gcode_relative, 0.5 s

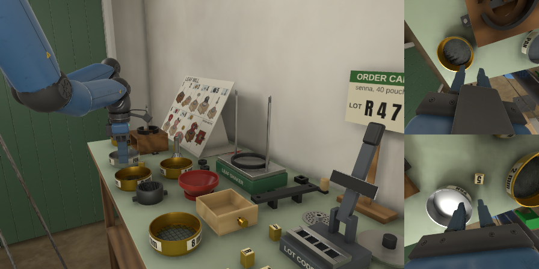R 379 163 39, 0 0 -100, -26 -97 0, 30. L 415 415 95, 0 0 -100, -50 -87 0, 30. Base. Camera 182 -748 361, 46 85 -27, 88 -48 -2

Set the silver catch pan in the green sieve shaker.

T1 G91 G1 X0.2 Y-0.8 Z-9.9
